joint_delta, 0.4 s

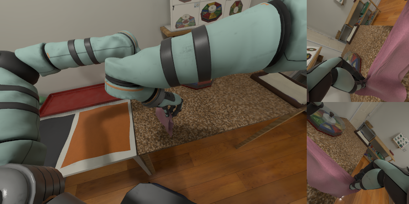R joints 136 17 -89 94 -123 134 -73, 394 71 982, 0 0 -100, 54 -84 0, 0, tips 13 32 106, 18 42 105, 5 43 107. L joints 104 78 -78 111 107 -59 14, 558 179 979, 21 13 -97, -54 84 -1, 0, tips 11 -32 104, 18 -40 105, 4 -41 106. Torso joints 159. Base. Head 20 36. Camera 197 36 1269, 60 28 -75, 33 -94 -8

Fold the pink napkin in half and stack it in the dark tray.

R499502501503500499501500t503528489i498483492m499488494 L501498500499500499500500t503479492i498514494m500509495 B533451500
